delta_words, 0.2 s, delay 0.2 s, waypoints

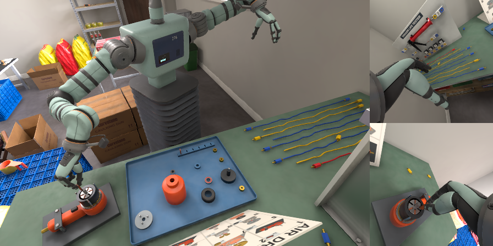R -378 467 304, -4 100 -8, -53 -9 -84, 0, tips 13 35 104, 14 45 106, 6 38 53. L 309 247 813, 0 100 0, -68 0 74, 81, tips 13 10 103, 18 -89 104, 3 -90 105. Base. Camera 609, -6 64 77, 100 10 0

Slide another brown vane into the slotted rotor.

R right 1 down 1 away 1 open 1t503510497i502490495m500500500 L right 0 tipaway 0 B500501500
